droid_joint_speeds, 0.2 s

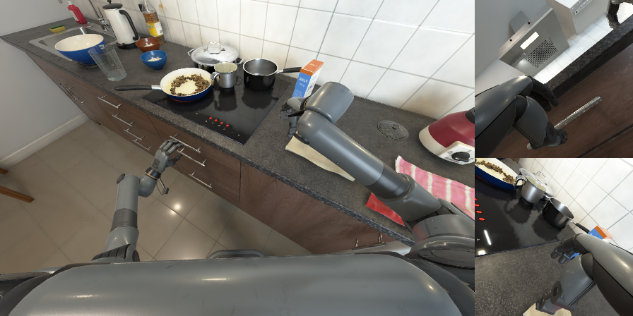R joints 20 52 -26 132 25 -85 53, 545 -197 1001, 13 0 -99, 99 -1 13, 75, tips 17 1 123, 28 92 125, 6 93 124, -17 93 121. L joints 7 13 21 65 128 -64 -116, 599 259 792, 79 -52 -34, -28 19 -94, 45, tips 17 -16 123, 26 -77 124, 6 -77 125, -15 -78 121. Torso joints 657. Base. Head -2 55. Camera 121 -3 1401, 57 -2 -82, -3 -100 0

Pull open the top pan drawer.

[-0.01, 0.00, 0.01, 0.00, 0.00, 0.01, 0.00, 0.22, 0.000, 0.000, 0.000, 0.000, 0.000, 0.000, 0.000, 0.000, 0.000, 0.000, 0.000, 0.000, 0.38, -0.08, 0.02, -0.43, -0.11, 0.03, -0.16, 0.61, 0.005, -0.031, 0.000, 0.001, 0.012, 0.000, 0.000, 0.007, 0.000, 0.000, 0.021, 0.000, 0.000, 0.000, 0.000, 0.00, 0.00, 0.00]
